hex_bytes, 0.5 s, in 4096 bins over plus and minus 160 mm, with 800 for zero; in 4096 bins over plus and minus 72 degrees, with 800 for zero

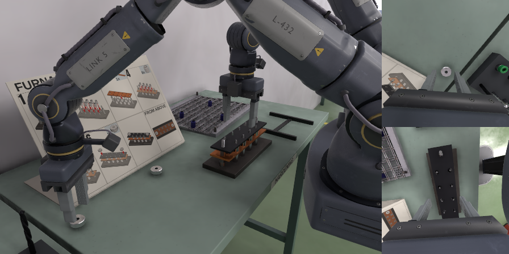R 133 303 769, 0 100 0, 78 0 -63, 70. L -228 374 479, 0 100 0, -12 0 -99, 44. Base. Camera 418, 0 39 92, 100 1 0

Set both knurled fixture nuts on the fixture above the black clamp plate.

5936C07CA7FE801A266947FB802804800800800995800800800
